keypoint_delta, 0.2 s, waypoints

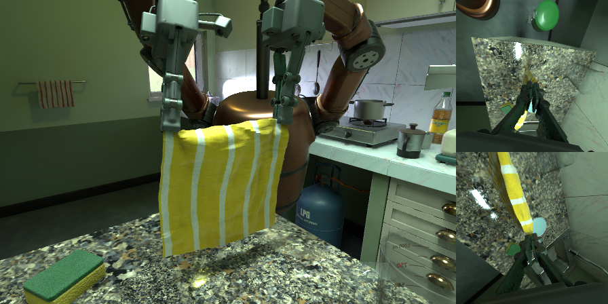R -86 71 410, 0 87 -50, 37 -47 -81, 2. L 95 73 485, -10 97 -22, 44 -16 -88, 3. Camera 1236, 0 28 96, 100 1 0

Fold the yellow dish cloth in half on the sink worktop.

R500500501498502503501498496 L500500500502499497498501505
